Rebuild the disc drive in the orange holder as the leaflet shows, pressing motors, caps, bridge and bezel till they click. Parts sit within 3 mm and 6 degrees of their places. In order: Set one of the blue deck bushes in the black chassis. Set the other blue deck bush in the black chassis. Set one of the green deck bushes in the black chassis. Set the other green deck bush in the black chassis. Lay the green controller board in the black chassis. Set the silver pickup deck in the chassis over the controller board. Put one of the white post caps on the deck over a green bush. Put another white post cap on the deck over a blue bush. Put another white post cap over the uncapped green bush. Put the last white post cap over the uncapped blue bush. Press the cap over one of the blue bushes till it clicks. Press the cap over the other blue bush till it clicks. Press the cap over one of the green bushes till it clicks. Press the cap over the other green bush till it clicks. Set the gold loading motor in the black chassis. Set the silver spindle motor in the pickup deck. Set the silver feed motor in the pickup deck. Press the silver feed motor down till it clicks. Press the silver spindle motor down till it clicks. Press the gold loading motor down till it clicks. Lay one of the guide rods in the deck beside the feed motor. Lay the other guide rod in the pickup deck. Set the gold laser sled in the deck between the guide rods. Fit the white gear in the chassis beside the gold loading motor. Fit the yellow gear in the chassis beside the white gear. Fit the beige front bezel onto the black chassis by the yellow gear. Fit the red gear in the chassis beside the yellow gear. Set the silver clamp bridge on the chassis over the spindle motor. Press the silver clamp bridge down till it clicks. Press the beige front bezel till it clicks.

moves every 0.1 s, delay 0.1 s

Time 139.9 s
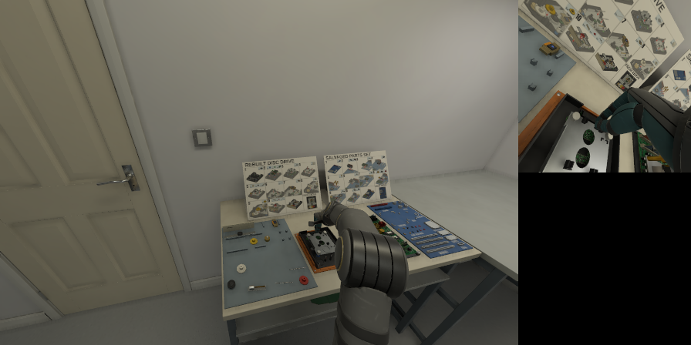C527 R560643392501600500501500600000t512535605i515542605m505537558e543563297

R483508497t502510497i501491497m500500497
R494512499t502506498i500495498
R498514500499499500500t501504499i500496499m500501500
R500514500t501505498i500494498m500500502
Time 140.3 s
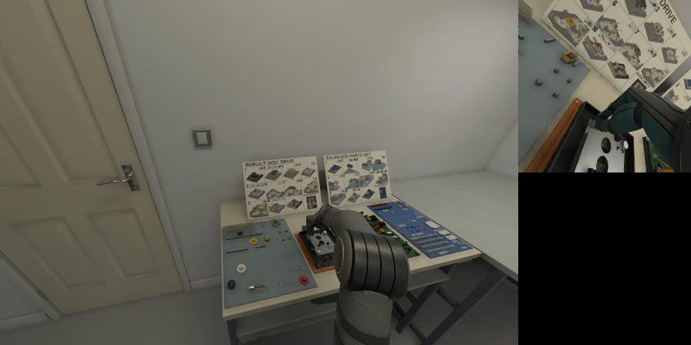C527 R556645391500600501497499600000t511534605i515542605m505537555e543563297

R500516500t502509497i501492497
Rt503510496i502491496m500499500
Rt503511497i501490496m500500498
R500515500
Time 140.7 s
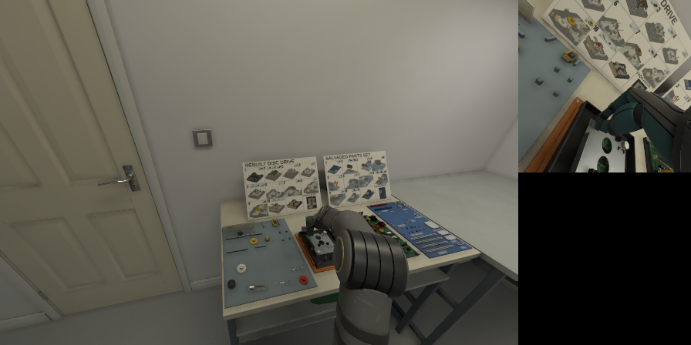C527 R556646392500600501497499600000t510534605i515542605m505537556e543563299

hold
Rm500500498
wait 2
R501505500t504508497i502492497
R500496500t503498499i500503500m500500503
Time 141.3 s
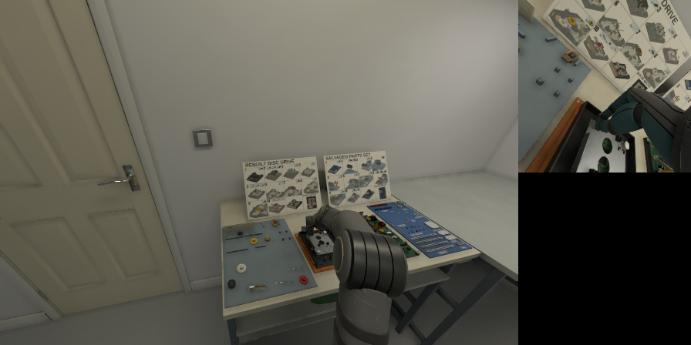C527 R556646392500600501497499600000t510535605i514542605m505537554e543563299

R497491500t503486500i499516501m500499506
R490488500500498500500t502483500i498519500m500499507
R477488500500496500500m500500503
R463490500500493500500t500492500m500500502
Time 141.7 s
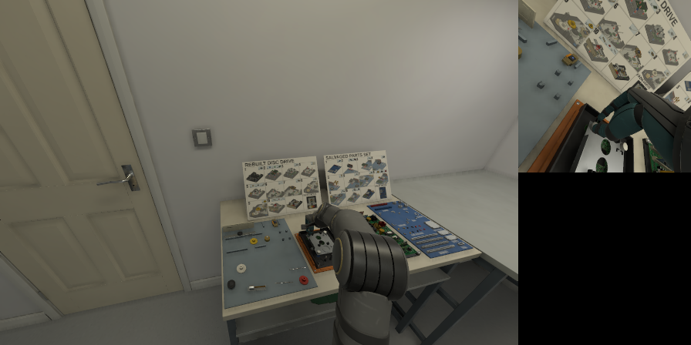C527 R553643391500600500495500600012t512522605i513557606m505536560e541562296

R445494500500488500500m500500502
R433498500500483500500m500500502
R429500500500482500500
R433501500500483500500m500501501
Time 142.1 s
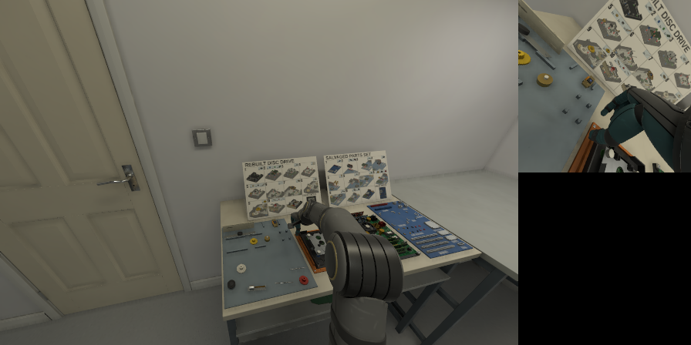C527 R533641391500600500479500598019t512517605i513562605m505536562e536561295

R445502500500487501500
R457504500500491501500
R473505500
R485505500500498500500
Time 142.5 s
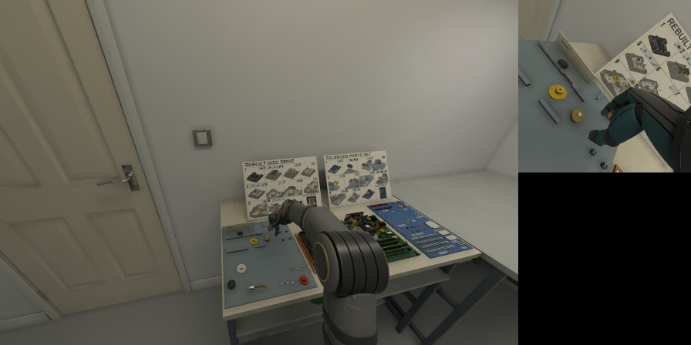C527 R513642391500600500465500594020t512517605i513562605m505537562e533562297

hold
hold
hold
hold
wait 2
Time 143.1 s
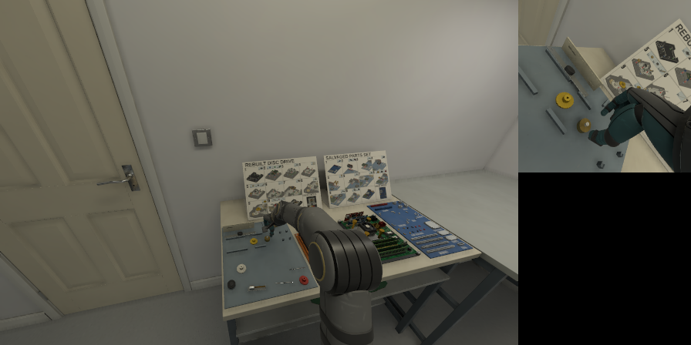C527 R511643391500600500464500593020t512517605i513562605m505537562e533562298

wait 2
R499508500
R497515499
R496520498
R497518498
R499514499
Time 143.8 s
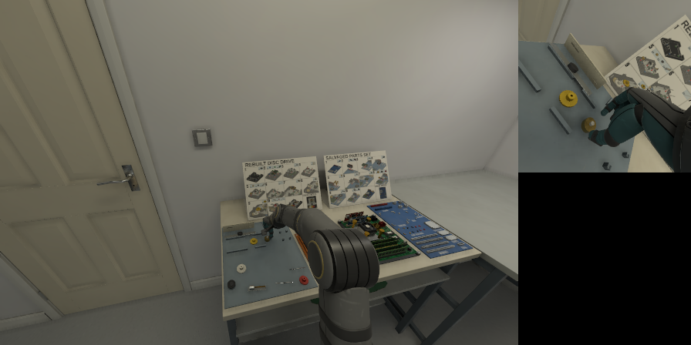C527 R510648390500600500464500593020t512517605i513562605m505537562e533563300

R500510500
R500506500
hold
hold
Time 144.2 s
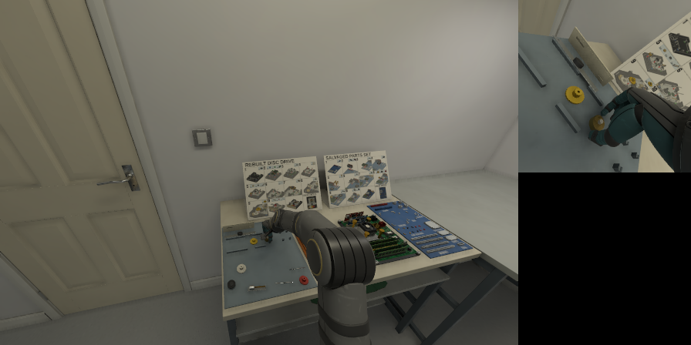C527 R509652390500600500464500593020t512517605i513562605m505537562e533564301

hold
Rt500506500i500495500
hold
Ri500495500
Rt500505500i500495500
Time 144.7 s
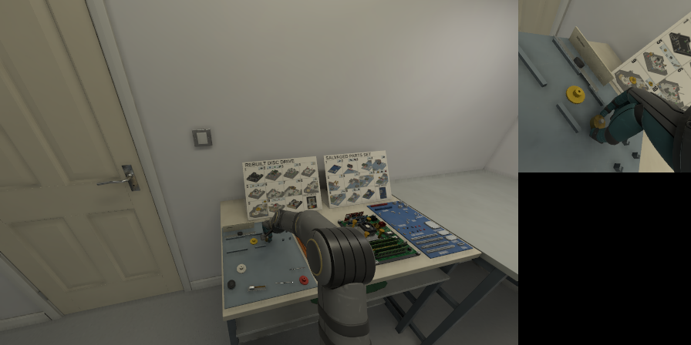C527 R509652390500600500464500593014t512521605i513558605m505537562e533564301

Rt500502500i500495500
Rt501503499i501496499
Rt501508497i501492497m500500498
Rt501514496i502487496m500500497
hold
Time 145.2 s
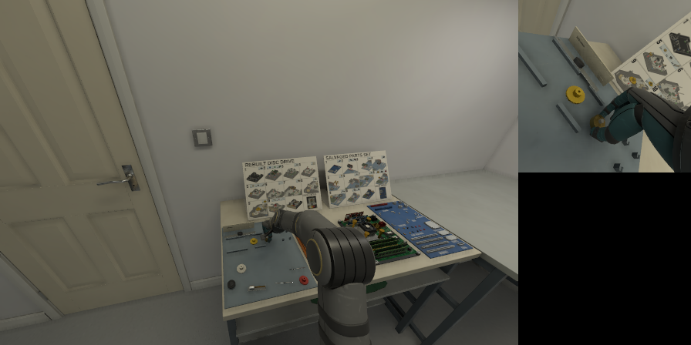C527 R509652390500600500464500593011t513522604i513555605m505537562e533564301

Rm500500497
hold
Ri502487496m500500497
hold
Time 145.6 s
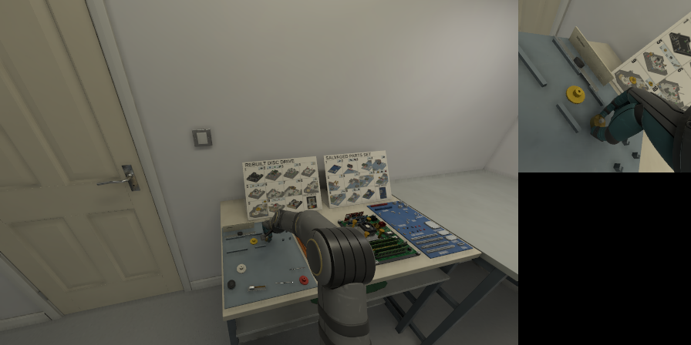C527 R509652390500600500464500593010t513523604i513555605m505537558e533564301

hold
R501498500m500500498
R501495500
R501491500500499500500
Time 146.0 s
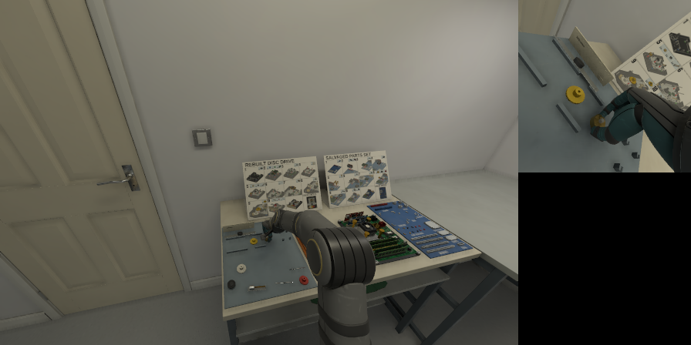C527 R510651390500600500464500593010t513523604i513555605m506537555e533564301

R503486499500498500500m500500498
R508476496500496500500
R517468491500493501500
R533466482501489501500
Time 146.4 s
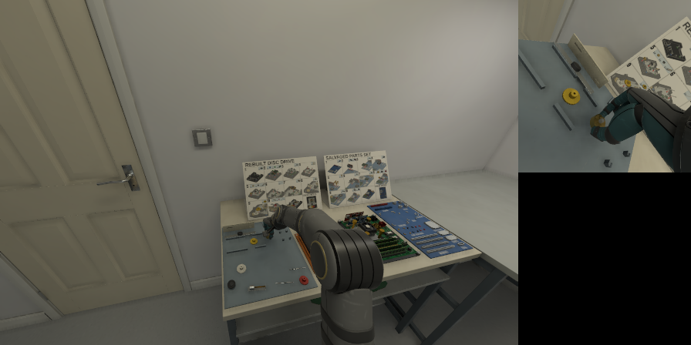C527 R512643389500600500459500591010t513523604i513555605m506537554e535561296

R550471473501485500500
R561482467500482500500
R566492464500479500500
R567499464500479501500
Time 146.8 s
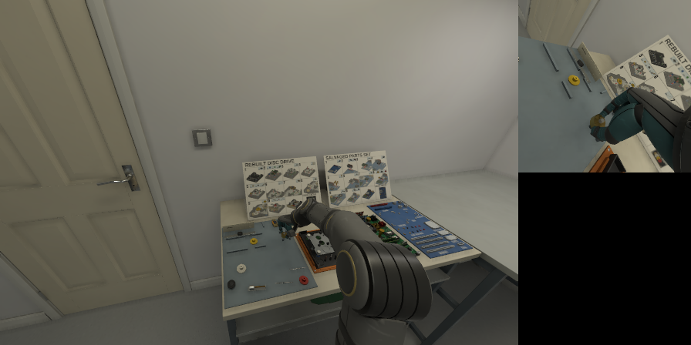C527 R529636379500600501444499583010t513523604i513555605m506537553e540558288

R567501464500480501500
R562508466500483501500
R554516471499486500500
R537525480499491500500
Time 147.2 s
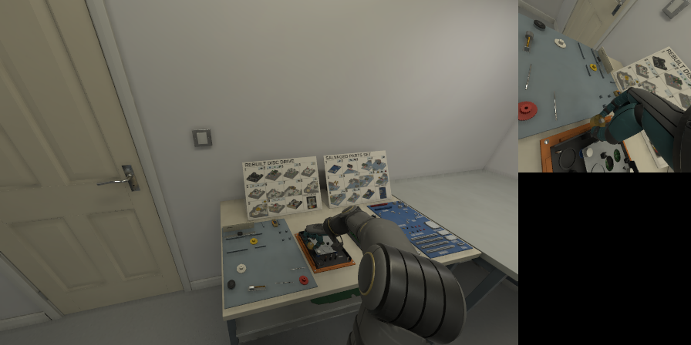C527 R555638365499600502424498565010t513523604i513555605m506537553e548558285

R520528490499495500500
R507524496
R502515499
R501507500
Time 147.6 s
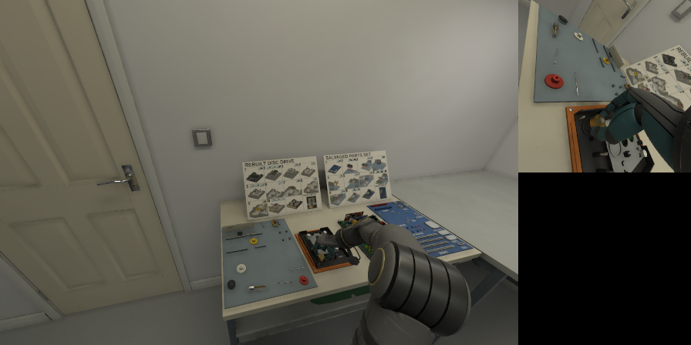C527 R560646362499600501422498562010t513523604i513555605m506537553e552560287

R500502500
hold
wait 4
R500501500
R501503500t502513496m500501499
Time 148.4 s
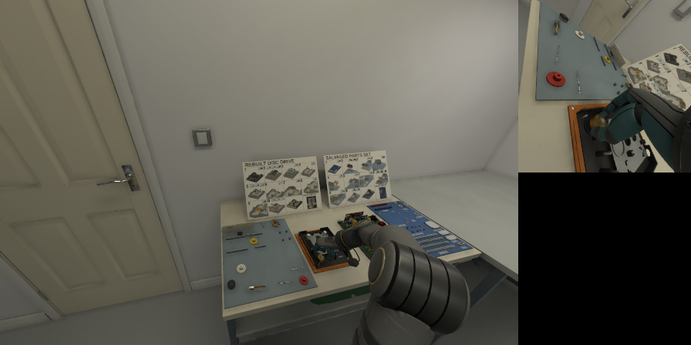C527 R560647362499600501422499562010t513523604i513555605m506537553e552561288

R501505500
R501506500
R500507500
hold
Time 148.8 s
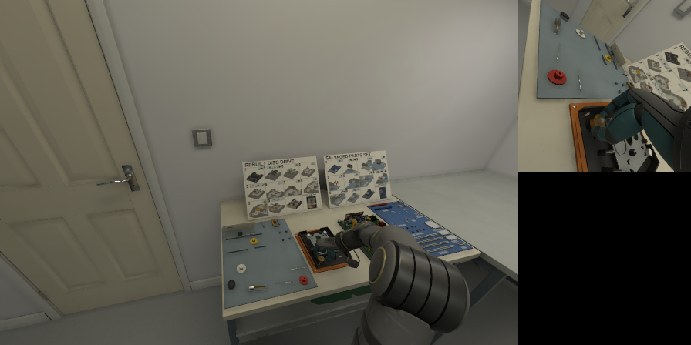C527 R560649362499600501422499562011t513524604i513555605m506538553e553561289

R500504500
hold
hold
hold
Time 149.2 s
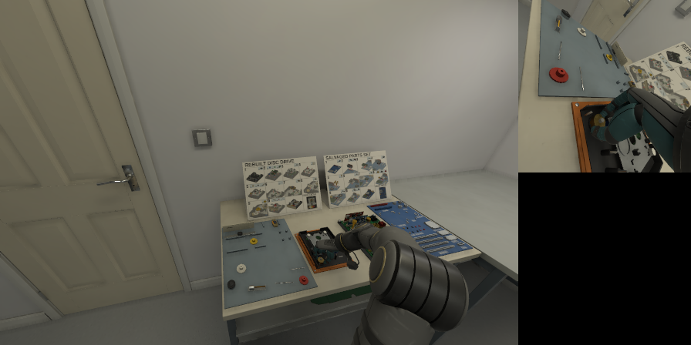C527 R560650362499600501422499562010t513524604i513555605m506538553e554562289

R500499500t501509498i501491498
R500498501t500503499i500497499
Rt500499500i500501500
R500497501t500499500i500501500
R500492500t500498500i500502500
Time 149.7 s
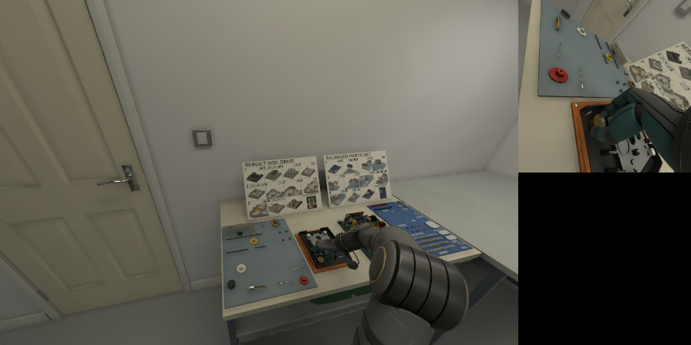C527 R560650362499600501422499562013t513522604i513557605m506538553e553562289

R498487499t500498500i500502500
R488480497500499500500t500494500i500506500m500499502
R475477495500497500500t500494500m500499505
R454481490500495500500m500498506
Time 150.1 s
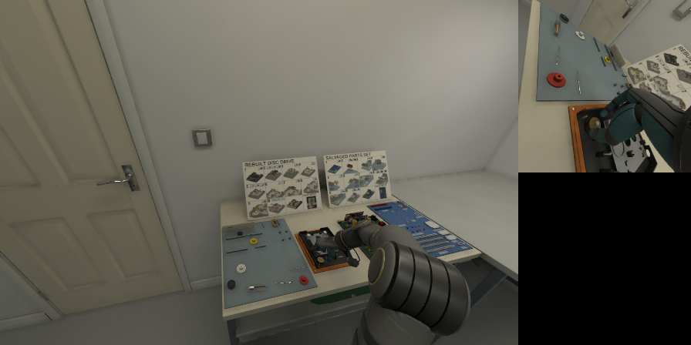C527 R559646361499600501421499562017t513520604i513560605m506538553e551560287

R436489485499493500500m500499506
R425496482499491500500m500500505
R422499482499490500500
R422500482500489500500
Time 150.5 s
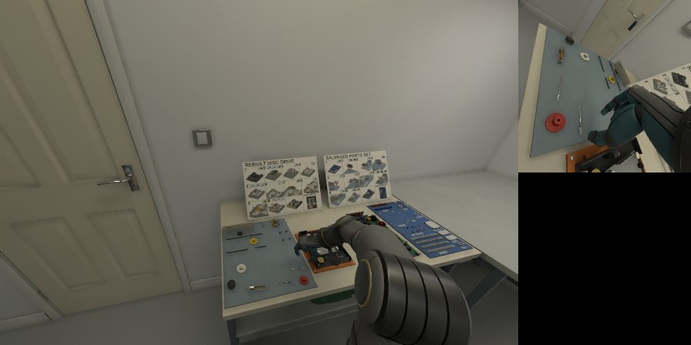C527 R538641357499600500417499555022t513515604i513563606m506536560e541556280

R422500481500489500500
R422500481500489500500
R423500482500490500500m500500501
R427500483500491500500
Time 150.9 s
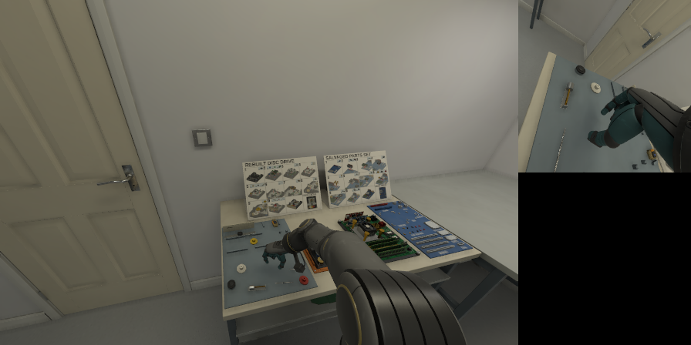C527 R505641349500600500409500542022t513515604i513563606m506536562e532554274

R434500485500492501500
R446502488500494501500
R458504491500496501500
R474505494
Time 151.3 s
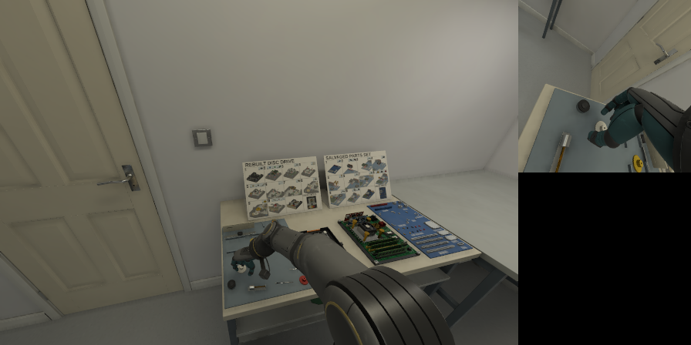C527 R482641344500600500406500533022t513515604i513563606m506536563e530554276

R486504497
R495502499
hold
hold
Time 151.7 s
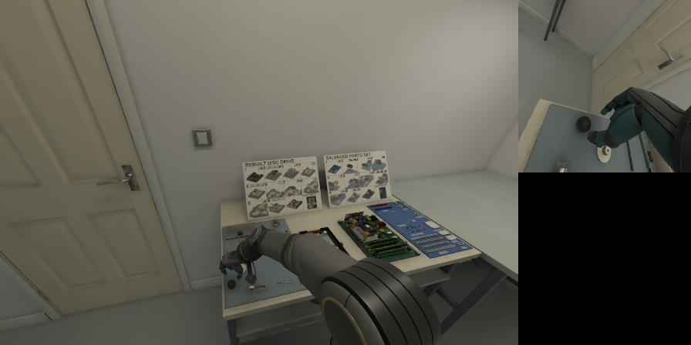C527 R477643343500600500405500532022t513515604i513563606m506536563e530555277

R501500501500499500500
hold
hold
hold
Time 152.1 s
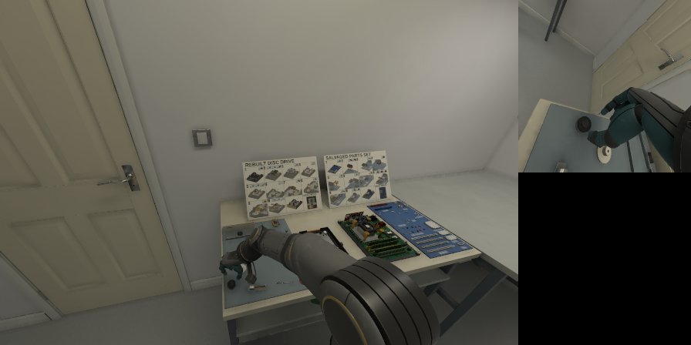C527 R477643343500600500405500531022t513515604i513563606m506536563e530555277

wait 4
R499507498
R499515496
R499519495
R499518495
R499514497
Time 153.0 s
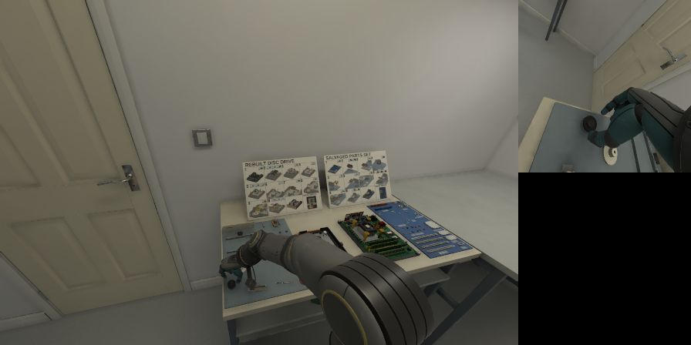C527 R476648341500600500405500531022t513515604i513563606m506536563e531555280

R500511499
hold
hold
hold
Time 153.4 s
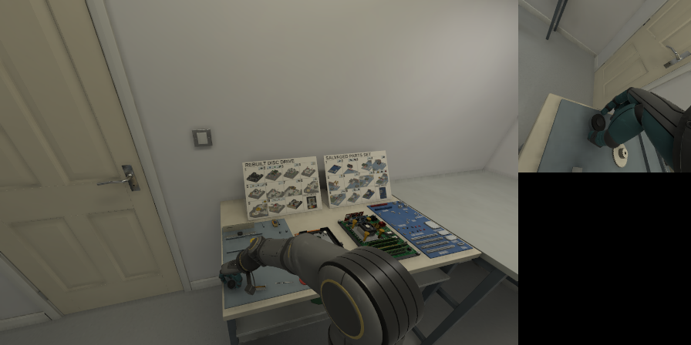C527 R476652341500600500405500531022t513515604i513563606m506536563e532556282

Rt500503500i500497500
Rt500505500i500495500
Ri500495500
Rt500504500i500494500
Rt500503500i500494500
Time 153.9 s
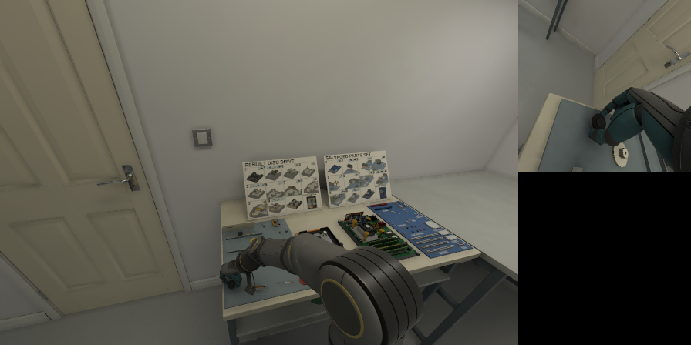C527 R476652341500600500405500531016t513519604i513559606m506536563e532556282

Rt500499500i500498499
Rt500505499i501494498m500500499
Rt500510498i501490497m500500497
Rt501514497i502488497
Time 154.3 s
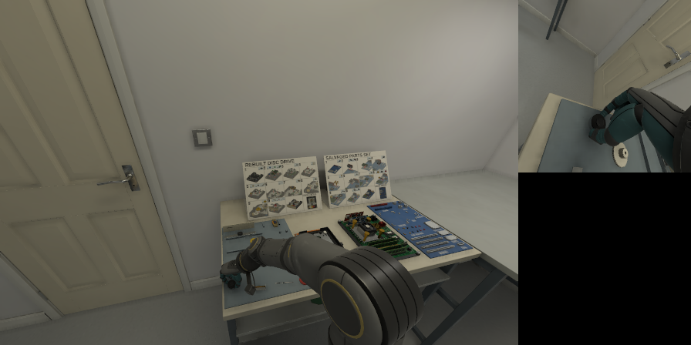C527 R476652341500600500405500531014t513520604i513556605m506536561e532556282

Rm500500497
Rt501514497i501488497m500500497
hold
Ri501487496m500500497
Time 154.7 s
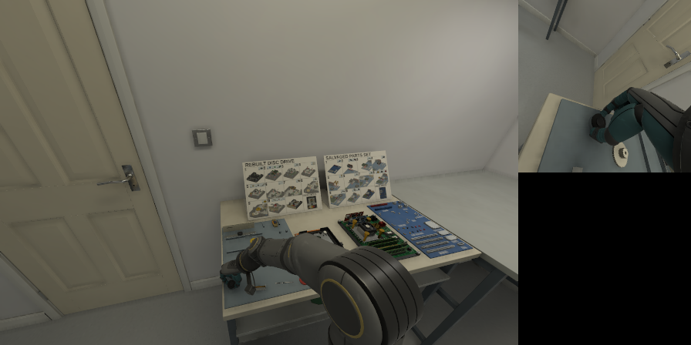C527 R476652341500600500405500531013t513521604i513556605m506536558e532556282

hold
hold
R501498500m500500498
R501495500
R501490501500501500500
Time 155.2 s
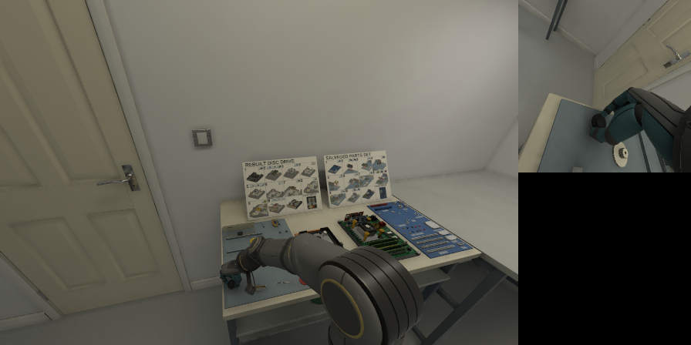C527 R476651341500600500405500531013t513521604i512556605m506537555e532556281

R503485502500503500500m500501498
R510475504500505500500
R521466507500508500500
R541466515500513500500
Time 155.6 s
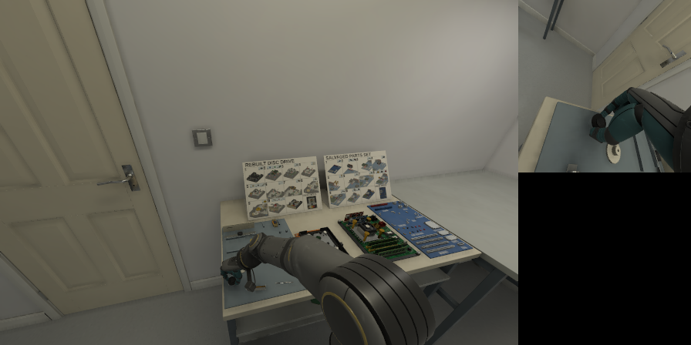C527 R477646341500600500406500534013t513521604i512556605m506537553e530555277

R559473522500518500500
R573484527499522501500
R578493528500524501500
R580498529500526500500
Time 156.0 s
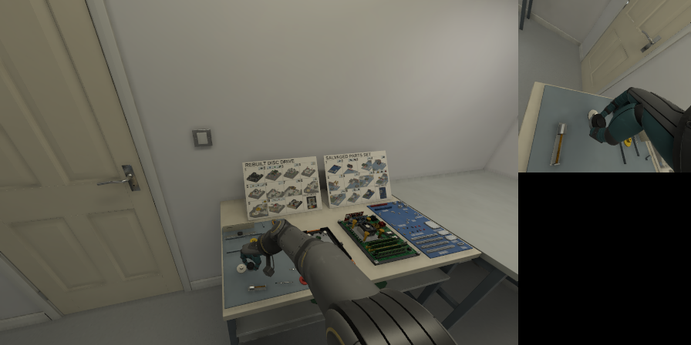C527 R500635349499600500417499556013t513521604i512556605m506538553e529554268

R580500529500528500500
R580501529500528499500
R579501529500528499500
R579501529500526499500
